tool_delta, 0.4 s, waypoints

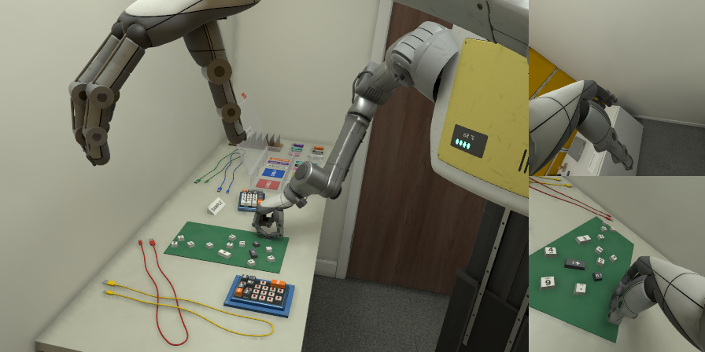R 59 685 1142, 2 100 -1, -96 2 27, 2, tips 17 36 122, 19 62 123, 7 47 76, -11 43 69. L -75 120 362, 0 100 0, 87 0 49, 104, tips 9 10 133, 25 -112 135, 6 -113 135, -11 -113 131. Base. Camera 697, 3 39 92, 100 -7 0

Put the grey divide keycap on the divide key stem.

R499499498500500500498t501509497i501493497m500500495r500501495 L500500500500500500500 B500500500
